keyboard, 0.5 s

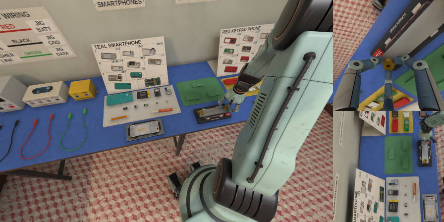R 354 618 416, 1 100 1, -40 0 92, 33, tips 0 -25 147, 21 13 146, -22 12 147. Camera 1490, 0 85 53, 100 0 0

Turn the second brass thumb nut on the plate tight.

> q64
